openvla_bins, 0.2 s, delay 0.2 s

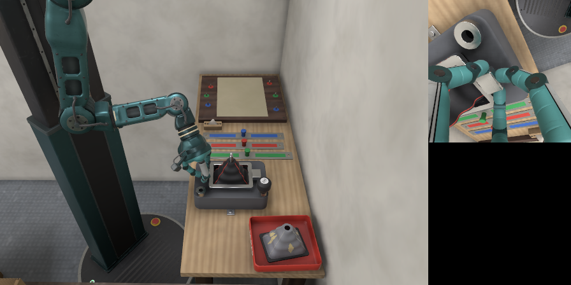R -45 100 1087, 13 73 67, -48 -55 68, 19, tips 0 -25 151, 1 1 149, -24 14 150. Base. Camera 883, -1 -74 -67

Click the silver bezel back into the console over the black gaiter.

129 128 128 128 128 128 23 128 104 142 150 139 146 100 145 149 128 128 128
